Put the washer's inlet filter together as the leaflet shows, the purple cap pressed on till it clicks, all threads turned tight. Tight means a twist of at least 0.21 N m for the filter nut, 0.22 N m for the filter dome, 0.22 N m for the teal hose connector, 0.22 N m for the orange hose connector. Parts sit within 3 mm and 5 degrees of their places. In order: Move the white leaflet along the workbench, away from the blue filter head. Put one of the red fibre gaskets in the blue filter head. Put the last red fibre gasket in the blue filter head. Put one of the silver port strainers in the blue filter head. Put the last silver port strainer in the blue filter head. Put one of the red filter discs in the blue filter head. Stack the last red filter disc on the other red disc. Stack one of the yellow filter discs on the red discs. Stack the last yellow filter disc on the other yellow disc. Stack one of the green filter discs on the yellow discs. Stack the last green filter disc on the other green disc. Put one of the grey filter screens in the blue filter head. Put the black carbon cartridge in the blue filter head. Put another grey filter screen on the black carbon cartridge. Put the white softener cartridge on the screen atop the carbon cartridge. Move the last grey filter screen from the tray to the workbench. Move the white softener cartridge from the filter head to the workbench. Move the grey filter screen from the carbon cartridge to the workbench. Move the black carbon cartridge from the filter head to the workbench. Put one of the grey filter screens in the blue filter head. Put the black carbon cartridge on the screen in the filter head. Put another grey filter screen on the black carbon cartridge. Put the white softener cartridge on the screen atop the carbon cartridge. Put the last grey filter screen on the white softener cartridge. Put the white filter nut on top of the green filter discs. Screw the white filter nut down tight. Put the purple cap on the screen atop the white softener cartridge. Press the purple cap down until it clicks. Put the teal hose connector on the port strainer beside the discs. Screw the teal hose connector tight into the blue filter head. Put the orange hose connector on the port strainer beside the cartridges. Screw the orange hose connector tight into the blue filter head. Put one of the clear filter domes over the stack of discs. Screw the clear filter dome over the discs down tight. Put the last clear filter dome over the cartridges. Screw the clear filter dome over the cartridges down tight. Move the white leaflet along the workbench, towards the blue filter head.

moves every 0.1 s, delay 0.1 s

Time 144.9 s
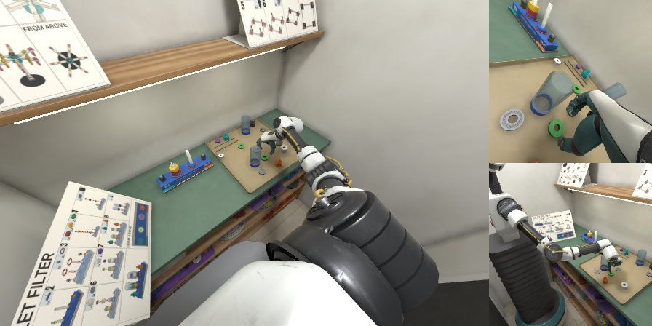C550 R525665405500600500412500548050t515514624i524579626m507579626r490540566l478539560e559606317 E462550

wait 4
R499498498
R498498498
hold
hold
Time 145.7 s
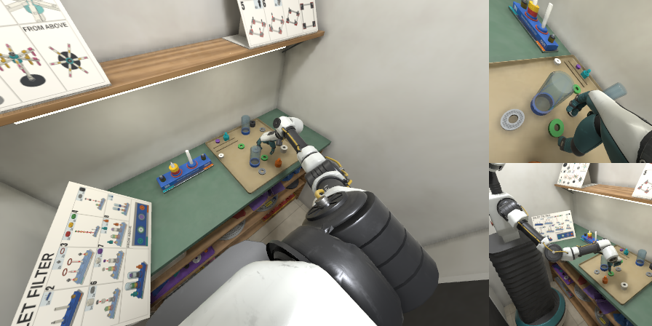C550 R525665405500600500413500548050t515514624i524579626m507579626r490540566l478539560e558606317 E462550

hold
R499509499
R499519499
R499524498
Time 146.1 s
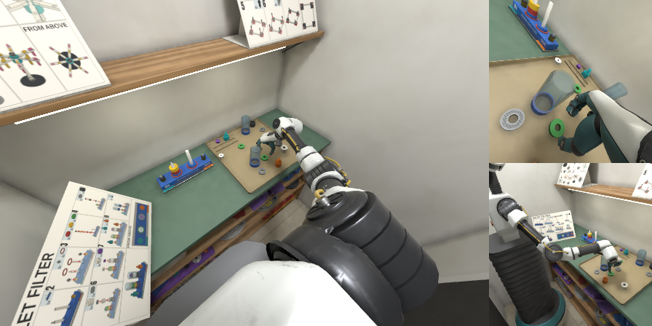C550 R525669405500600500413500548050t515514624i524579626m507579626r490540566l478539560e556607317 E462550

R500521499
R500517498
R500512499
R499506498
